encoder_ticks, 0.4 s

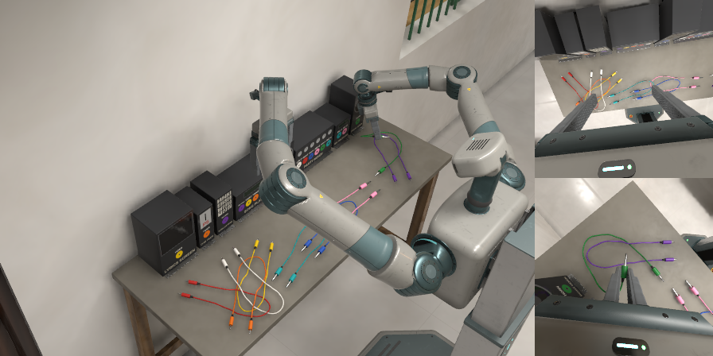R joints 107 44 -116 82 -78 98 -7, 620 -415 98, -26 -22 -94, -66 76 0, 14. L joints 130 30 -110 81 -57 97 -133, 626 200 356, 0 0 -100, 0 -100 0, 128. Torso joints 627. Base. Camera -281 1228 1580, 48 -54 -69, -73 -68 2
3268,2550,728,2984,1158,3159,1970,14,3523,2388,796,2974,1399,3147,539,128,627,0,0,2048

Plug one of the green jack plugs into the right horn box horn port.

3289,2608,727,3108,987,3081,1497,0,3523,2387,796,2974,1399,3148,539,128,627,0,0,2048
